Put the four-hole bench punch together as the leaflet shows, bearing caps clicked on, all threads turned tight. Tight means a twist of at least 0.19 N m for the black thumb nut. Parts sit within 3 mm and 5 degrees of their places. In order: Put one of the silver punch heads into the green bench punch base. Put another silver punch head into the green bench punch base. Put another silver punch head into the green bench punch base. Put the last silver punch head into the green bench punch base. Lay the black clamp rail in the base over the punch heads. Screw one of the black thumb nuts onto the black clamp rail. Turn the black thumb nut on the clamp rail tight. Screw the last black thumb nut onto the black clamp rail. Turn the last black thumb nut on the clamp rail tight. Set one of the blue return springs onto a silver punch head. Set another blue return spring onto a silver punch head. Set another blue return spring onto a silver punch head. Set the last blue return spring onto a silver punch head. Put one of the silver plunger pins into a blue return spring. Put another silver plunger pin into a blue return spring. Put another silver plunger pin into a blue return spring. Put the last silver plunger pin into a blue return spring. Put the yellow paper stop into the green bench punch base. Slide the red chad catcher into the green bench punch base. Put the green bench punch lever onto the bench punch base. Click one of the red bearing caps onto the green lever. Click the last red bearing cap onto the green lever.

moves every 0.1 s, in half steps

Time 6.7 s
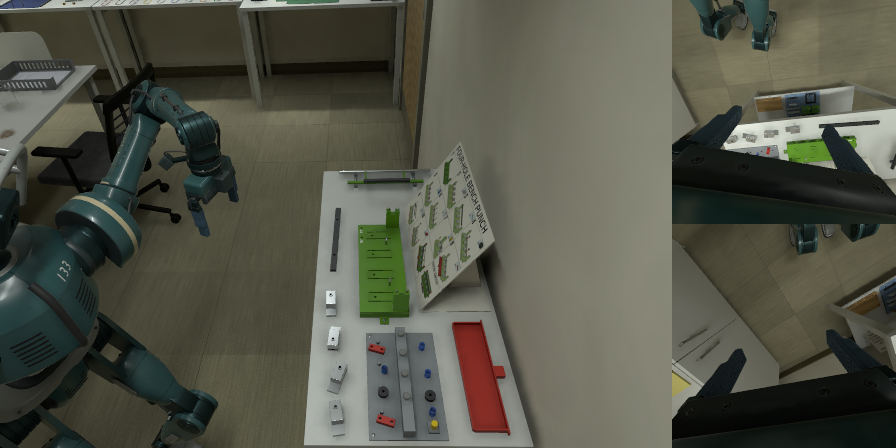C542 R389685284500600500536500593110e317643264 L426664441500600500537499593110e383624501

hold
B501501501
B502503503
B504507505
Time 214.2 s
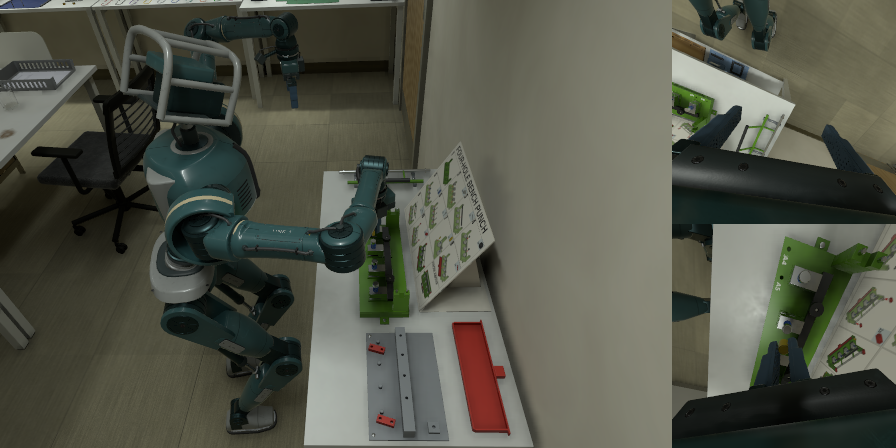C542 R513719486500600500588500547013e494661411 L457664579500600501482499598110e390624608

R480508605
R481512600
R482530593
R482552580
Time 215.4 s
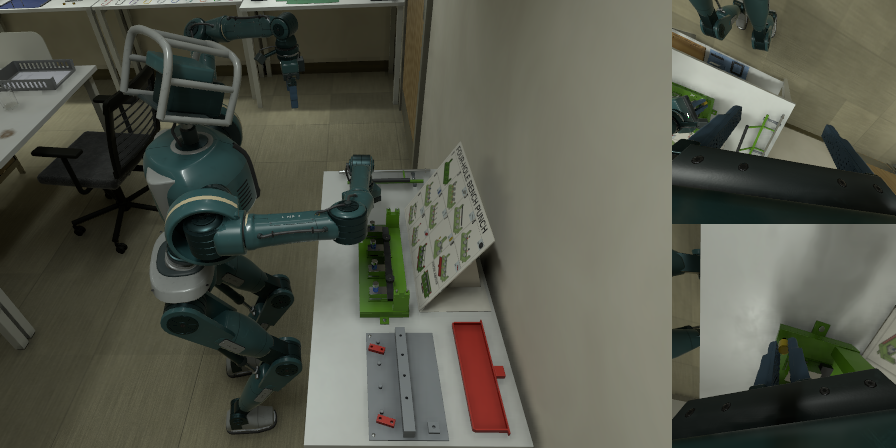C542 R508739515500600500588500548013e497672441 L457664579500600501482499598110e390624608

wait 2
R501502498
R501504498
R501506498
R500506500
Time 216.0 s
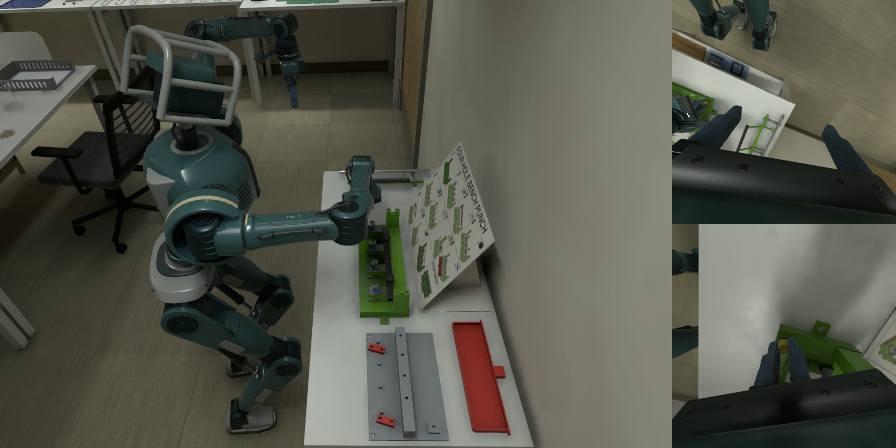C542 R508740514500600500588500548013e497672441 L457664578500600501482499598110e390624608

R500508500
R500510500
R500510500
R498512499
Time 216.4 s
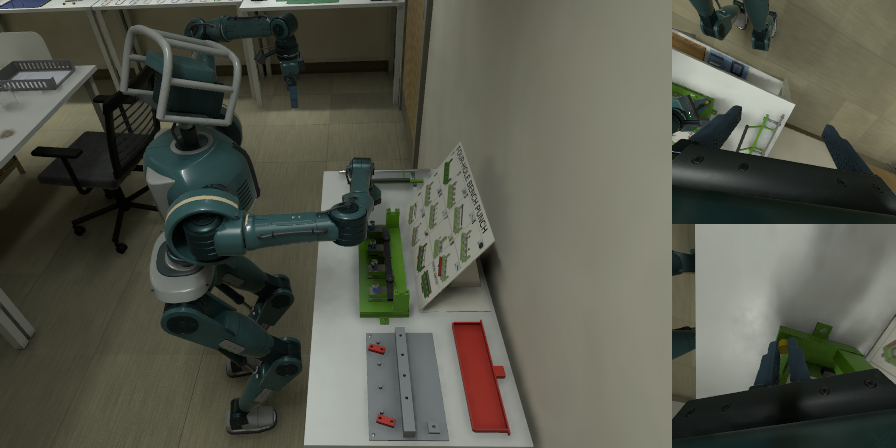C542 R508742515500600501588500548013e497673441 L457664579500600501482499598110e390624608

R501506498498500499500
hold
hold
R500500500500500500500
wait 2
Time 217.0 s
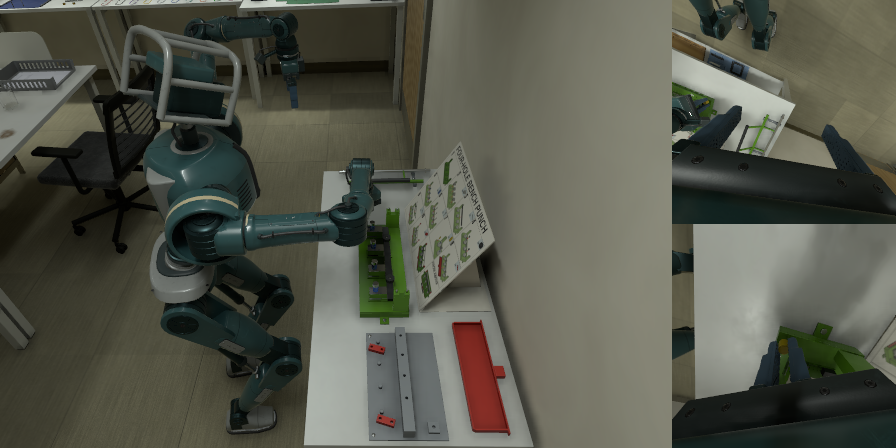C542 R508742515500600500588500548013e497673441 L457664578500600501482499598110e390624608

hold
R500500500500500500510
R500500500500500500509
hold
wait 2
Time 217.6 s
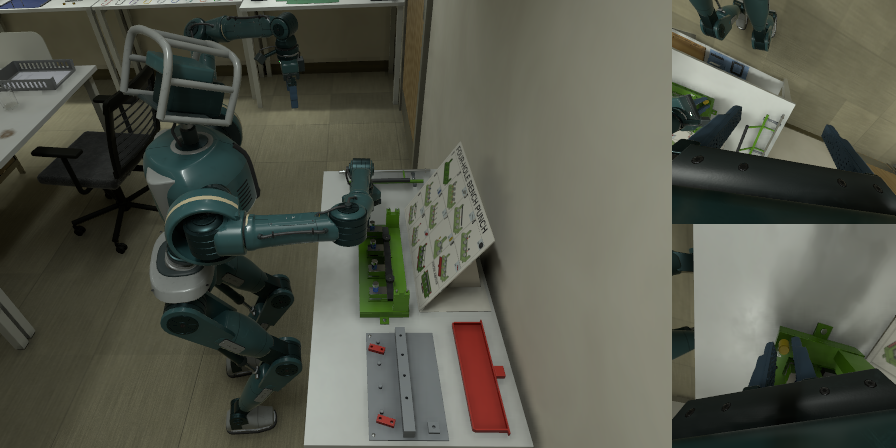C542 R508742515500600500588500548022e497673441 L457664578500600501482499598110e390624608

R500486500
R501466498
R508440485498498499500
R515420471496494499521
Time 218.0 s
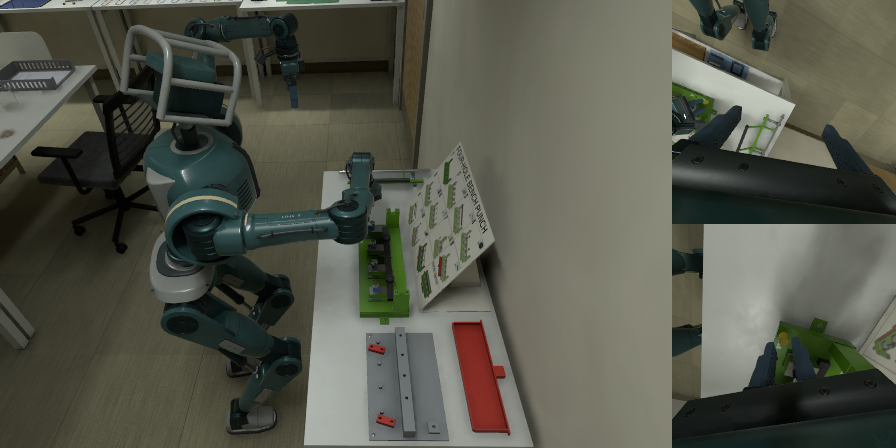C542 R508735513501600500587499549022e497669439 L457664579500600501482499598110e390624608

R529422446493486496500
R541440424491482495500
R548458409490478494500
R551470403490478494500
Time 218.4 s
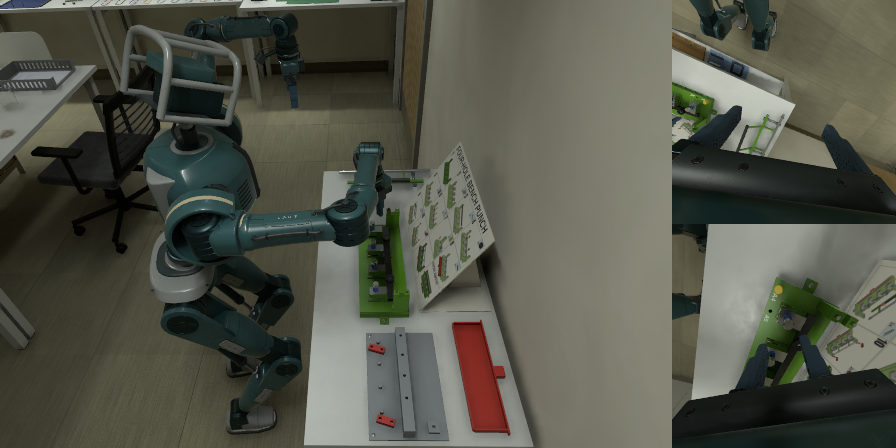C542 R516721498505600495580499559043e497661428 L457664578500600501482499598110e390624608

R553474400490478494500
R553474403488476492500
R553474403489476491500
R552474405489478491500
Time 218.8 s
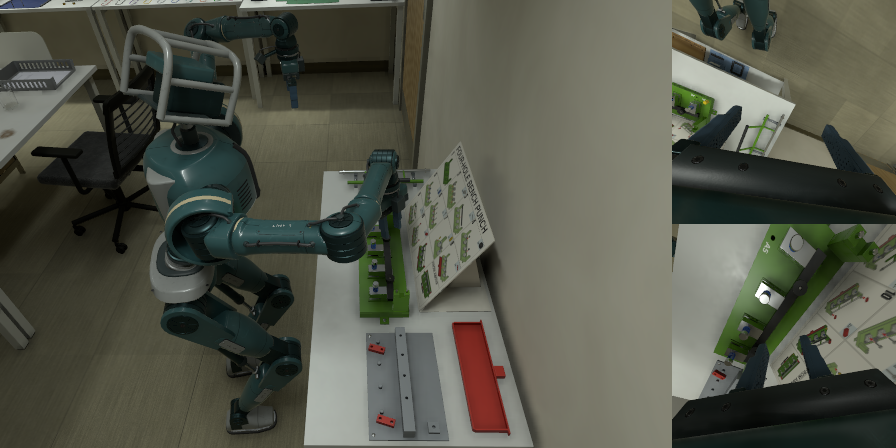C542 R528715477513599489569500573043e494658413 L457664579500600501482500598110e390624608

R552474402489478491500
R553472403492476491500
R553474403494476489500e472486441
R554474406492478488500
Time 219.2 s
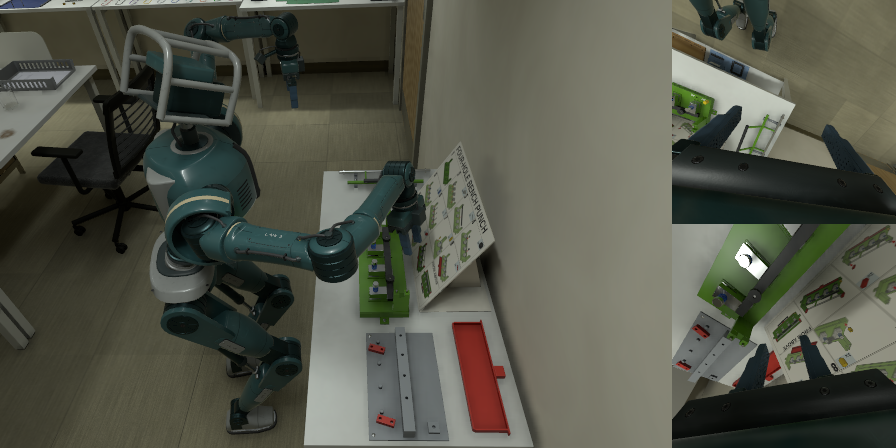C542 R540709455522596486555500584043e488655399 L457664578500600501482499598110e390624608

R554472406492478488500
R554472406494476489500
R552476405494476489500
R555478404495478488500
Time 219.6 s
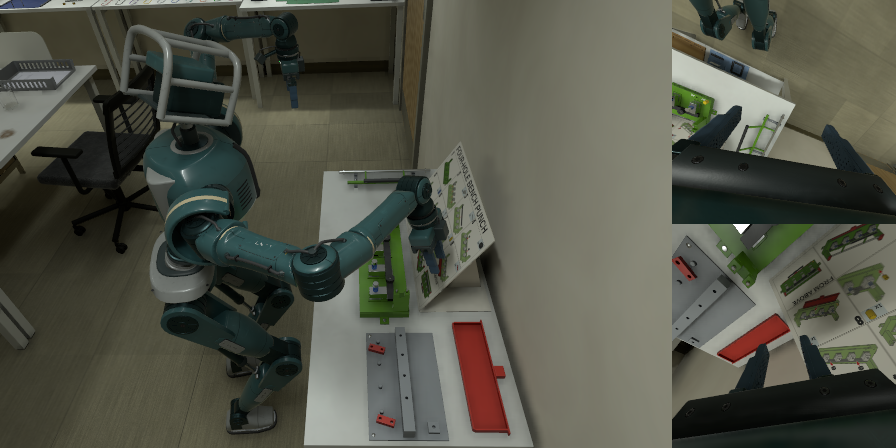C542 R552703435533593486539500592043e481655387 L457664578500600501482499598110e390624608

R552504410495478488500
R547536416496480489500
R544560419496480489500
R543566424496480489500
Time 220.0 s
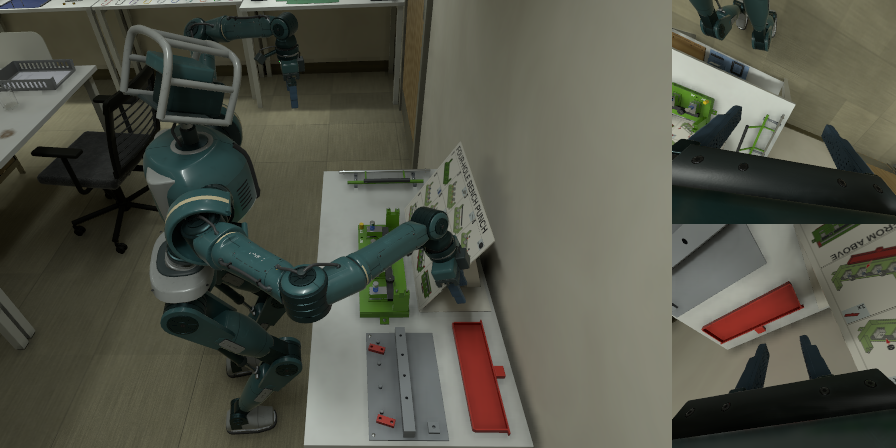C542 R563709416543590490524500597043e476660380 L457664578500600501482499598110e390624608

R543568424496482489500
R542568425498482490500
R541568427498482490500
R541568429499482489500
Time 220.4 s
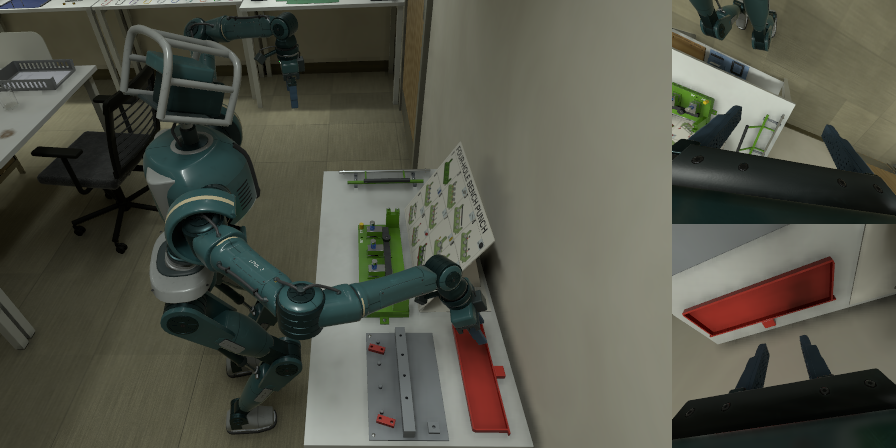C542 R572724399550586494510500599043e474667377 L457664578500600501482499598110e390624608

R532558446499486492500
R519544466500492494500
R508526488
R503514497501498498500
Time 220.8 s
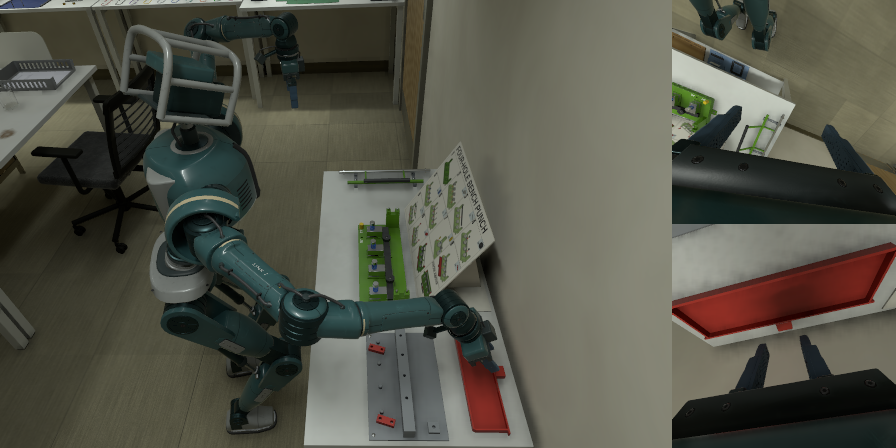C542 R577734391555584498503501600043e474672377 L457664578500600501482499598110e390624608

R502506501
hold
hold
hold
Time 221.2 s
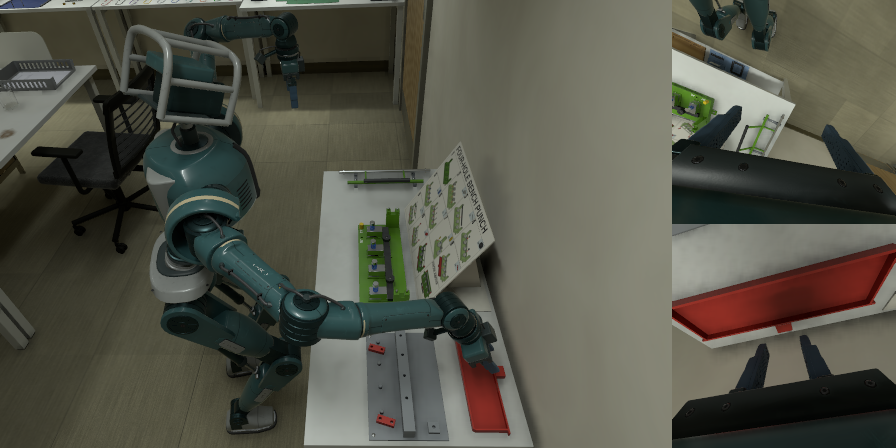C542 R577734391555584499503500600043e474673377 L457664579500600501482499598110e390624608

R513520501
R528540501
R531546501
R527540500
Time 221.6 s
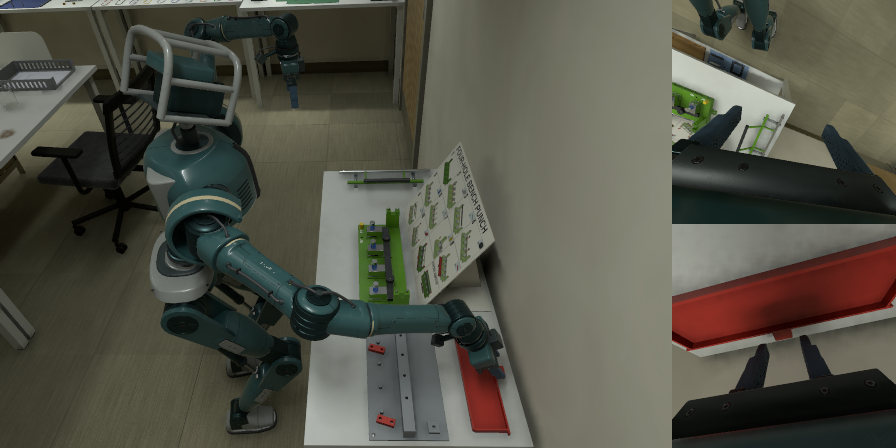C542 R582742391555584499503500600043e479677383 L458664579500600501482499598110e390624608

R518534500
R513528501
R508518499
R504510498498500499476
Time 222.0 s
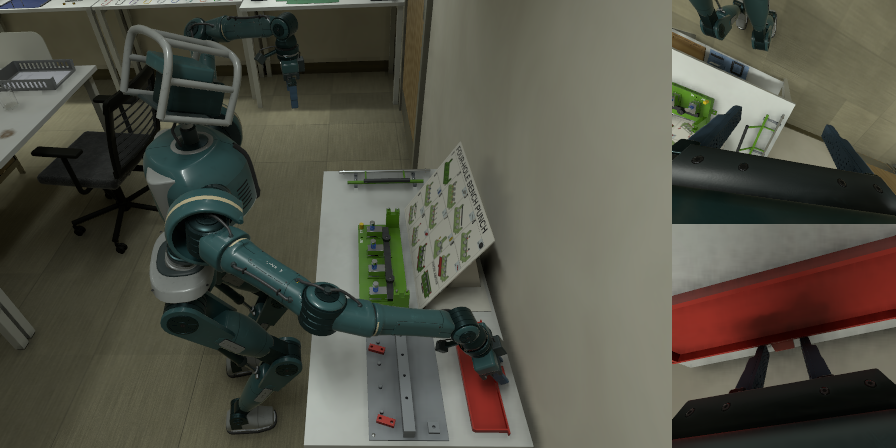C542 R585748391555584499503500600043e482681388 L457664578500600501482499598110e390624608

hold
hold
R500500500
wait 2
R500496500
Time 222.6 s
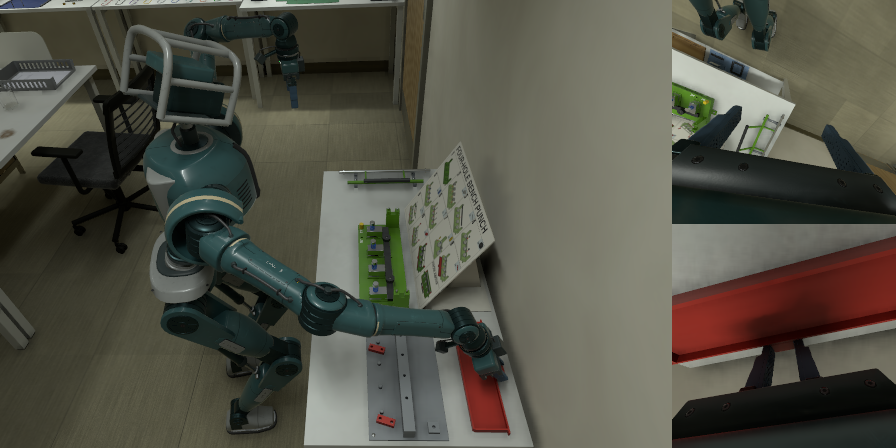C542 R585748391555583498503500600027e482681388 L457664579500600501482499598110e390624608

R493476499500502500500
R483454498e484460470
R457446494502508501500e466454448
R433454489502516501500
